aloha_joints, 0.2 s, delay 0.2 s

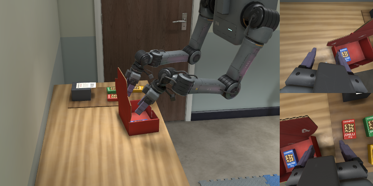R joints 10 8 -20 96 5 -81 24, 552 -178 113, 42 -6 -91, -15 -99 -1, 85. L joints 17 -5 15 97 -66 -75 27, 585 182 189, 53 -26 -81, -44 -90 0, 66. Torso joints 554. Base. Camera 1010 1579 948, -26 -87 -42, -96 29 1
[0.291, -0.091, 0.261, 1.687, -1.152, -1.306, 0.477, 0.70, 0.172, 0.137, -0.343, 1.684, 0.089, -1.415, 0.415, 0.90, 0.554, 0.000, 0.000, 0.000]

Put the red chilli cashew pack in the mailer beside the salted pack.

[0.290, -0.090, 0.259, 1.687, -1.150, -1.306, 0.477, 0.70, 0.183, 0.111, -0.084, 1.568, -0.009, -1.322, 0.301, 0.90, 0.554, 0.000, 0.000, 0.000]
